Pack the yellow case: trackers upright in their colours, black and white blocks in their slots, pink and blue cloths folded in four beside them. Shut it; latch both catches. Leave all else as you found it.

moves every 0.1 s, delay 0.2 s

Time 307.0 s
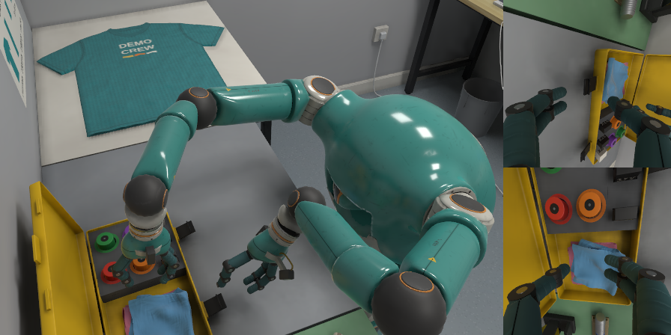C544 R448697375482598494591519538050t500466645i512533647m488533647e470648453 L493707378443579478428439469060t500539645i512462647m488462647e552637324

R496481502497500507500
R497487501498500505500
R498491501
R499496501500500501500
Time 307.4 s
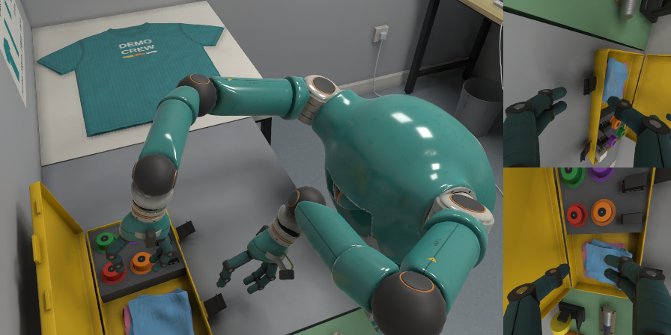C544 R445688376472595489588530537050t500466645i512533647m488533647e470644456 L493707378443579478428439469060t500539645i512462647m488462647e552637324

R499499500
hold
hold
R498497500499500501500
R496494500499500502500
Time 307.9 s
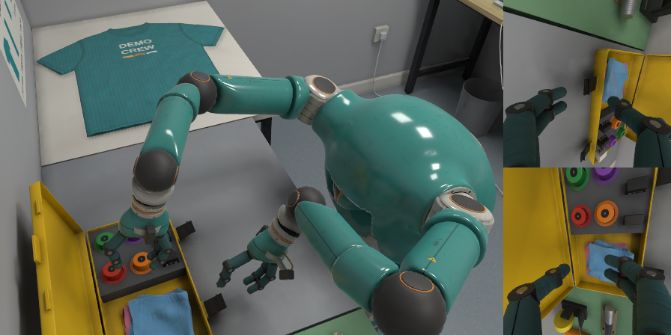C544 R445687376471595489588531537050t500466645i512533647m488533647e470643456 L493707378443579478428439469060t500539645i512462647m488462647e552637324

R492488501499500503500
R489484501499500504500
R486479501498500505500
R484476501497500506500
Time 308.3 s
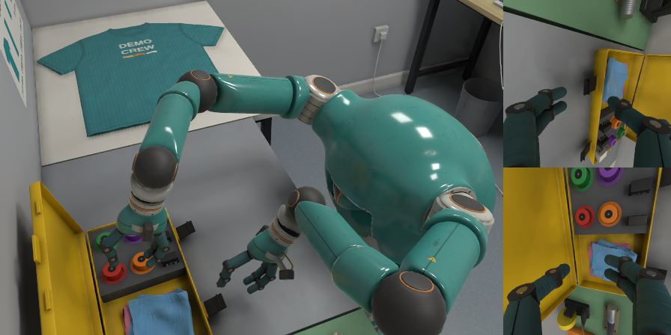C544 R442683376468594488586534537050t500466645i512533647m488533647e471641457 L493707378443579478428439469060t500539645i512462647m488462647e552637324

R483475501497500507500
R483475501497500507500
R482477501498500507500
R481479501498500507500
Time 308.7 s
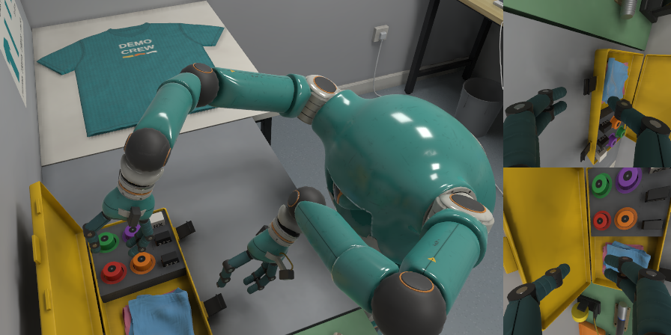C544 R435673377459590484583544535050t500466645i512533647m488533647e472637458 L493707378443579478428439469060t500539645i512462647m488462647e552637324

R482482500498500507500
R482485499497500507500
R481488498497500506500
R481490497498500505500
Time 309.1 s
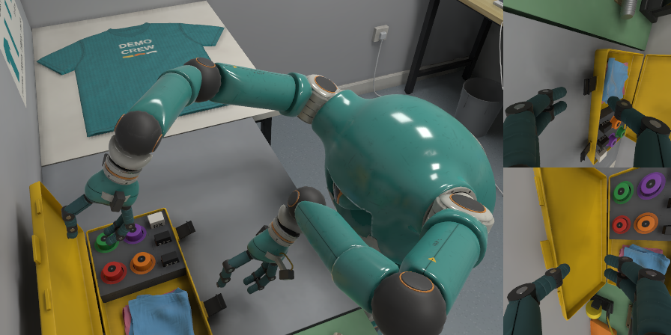C544 R427664377450585481578553533050t500466645i512533647m488533647e473635458 L493707378443579478428439469060t500539645i512462647m488462647e552637324

R482493496499500504500
R484496495499500504500
R486498495499500503500
R488499496499500502500
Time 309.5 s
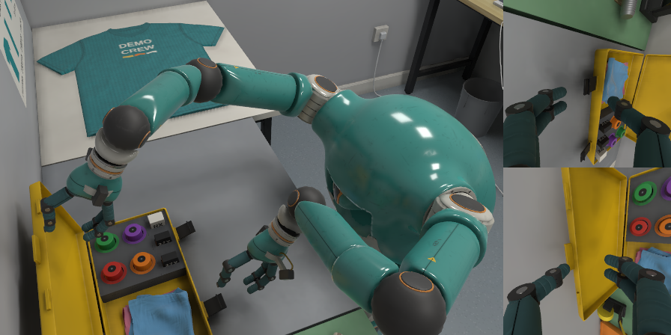C544 R419660375445581479574559532050t500466645i512533647m488533647e474635455 L493707378443579478428439469060t500539645i512462647m488462647e552637324

R491499497
R494500498
hold
hold
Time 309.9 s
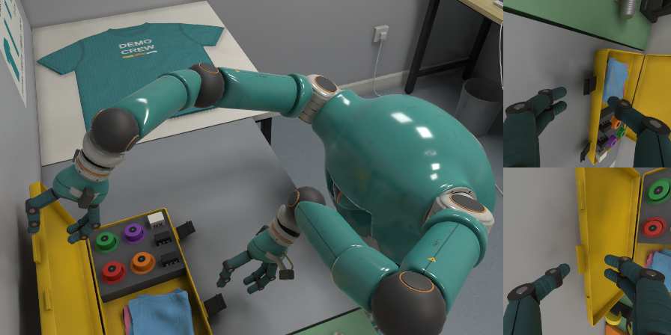C544 R414660373443579478573561531050t500466645i512533647m488533647e475636452 L493707378443579478428439469060t500539645i512462647m488462647e552637324

hold
R499501499
R497503498
R496506497
R495508497
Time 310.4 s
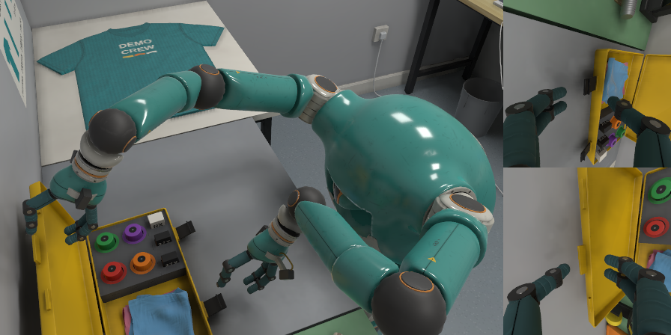C544 R413660373443579478573561531050t500466645i512533647m488533647e475636451 L493707378443579478428439469060t500539645i512462647m488462647e552637324

R495509497
R494508496500500501500
R494508496
R495508497
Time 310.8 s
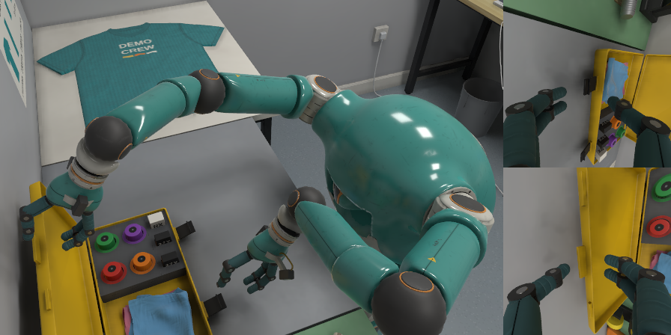C544 R411663372443579478573561531050t500466645i512533647m488533647e475639449 L493707378443579478428439469060t500539645i512462647m488462647e552637324

R494508497
R494508497
R495509497
R496509498
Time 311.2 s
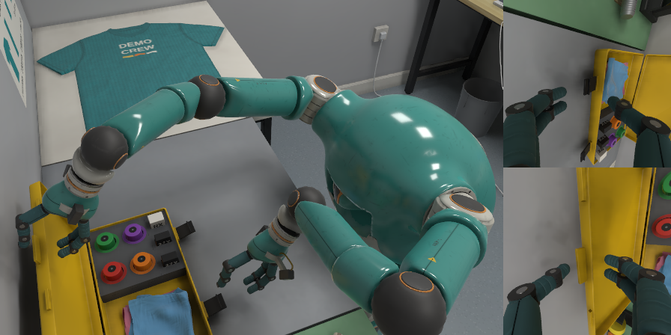C544 R408667370442579478572562531050t500466645i512533647m488533647e476641447 L493707378443579478428439469060t500539645i512462647m488462647e552637324

R498509499
R500509500
R500508501
R500506501
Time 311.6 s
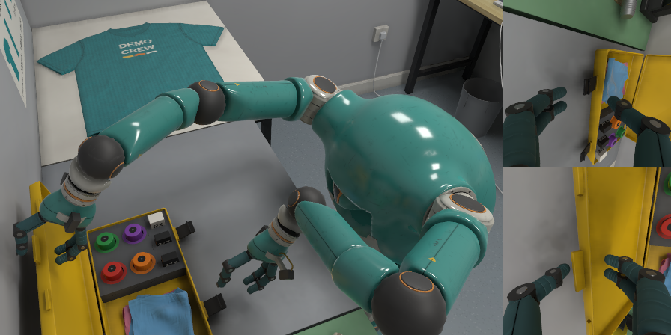C544 R407671369442579478572562531050t500466645i512533647m488533647e475643447 L493707378443579478428439469060t500539645i512462647m488462647e552637324

R500503500
hold
hold
R502498500500500499500t500505500i500495500m500495500
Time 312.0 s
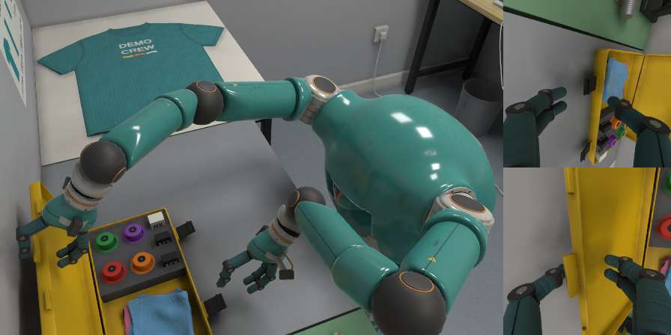C544 R407673370442579478572562531050t500466645i512533647m488533647e474644448 L493707378443579478428439469060t500539645i512462647m488462647e552637324

R503497501501500498500
R504495501501500497500i500495500m500494500
R504494502501500496500t500500501i500495500m500495500
R506493503502500495500t500505499i500497499m500496499
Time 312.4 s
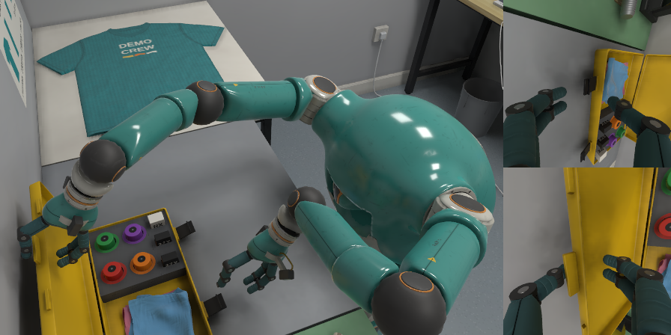C544 R408672370444580479573560532043t500469645i512529647m488529647e475643447 L493707378443579478428439469060t500539645i512462647m488462647e552637324

R508494503502500495500t500512497i500493498m500493498
R509495503502500495500t500518494i500489497m500489496
R509496503502500495500t500512496i500492498m500492498
R509497503502500495500t500495503i500504502m500505502
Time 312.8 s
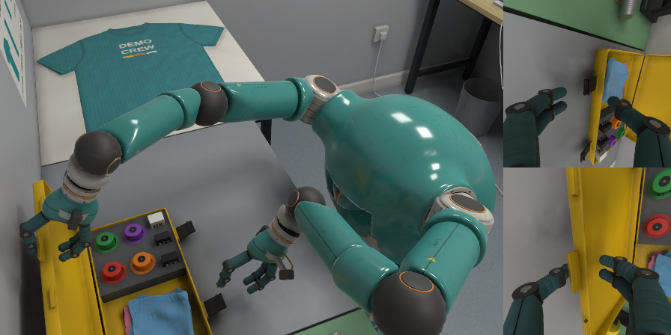C544 R411670371450584481578554533030t500476644i512523645m488522646e477641444 L493707378443579478428439469060t500539645i512462647m488462647e552637324

R508497503502500495500t500489505m500508503
R508497503502500496500t500489504i500506502
R508496503502500496500t500496501
R508496503502500496500t500500499
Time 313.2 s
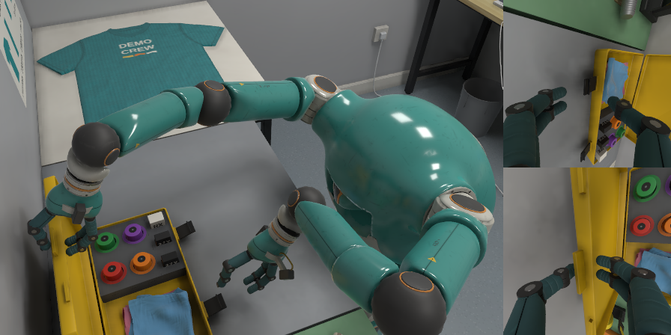C544 R415668372456588483581547535032t500474646i512524646m488524646e479640442 L493707378443579478428439469060t500539645i512462647m488462647e552637324

R508497503501500496500t500502499
R506498503501500497500
R504498502501500498500t500502499
Rt500502499
